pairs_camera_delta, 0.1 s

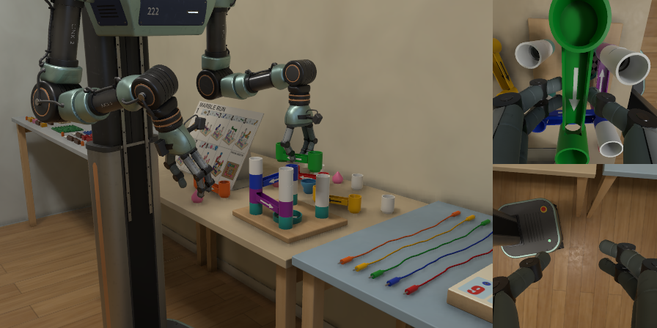R -117 46 1098, 26 84 48, 71 17 -68, 55, tips 0 -37 146, 12 35 147, -12 36 146. L 147 -24 1435, 1 96 26, -82 16 -56, 22, tips 0 20 145, 12 -19 146, -12 -19 146. Base. Camera 566, -1 -96 -26

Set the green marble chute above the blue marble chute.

R: position x=+0 y=+0 z=+0 grip=+1 thumb thumb_x=+0 thumb_y=-1 thumb_z=+0 index index_x=+0 index_y=+0 index_z=+0 middle middle_x=+0 middle_y=+1 middle_z=+0 | L: position x=+5 y=-1 z=+14 rotation rx=-0.1 ry=+0.1 rz=+0.1 grip=-15 thumb thumb_x=+0 thumb_y=-12 thumb_z=-4 index index_x=+0 index_y=+10 index_z=-4 middle middle_x=+0 middle_y=+9 middle_z=-3
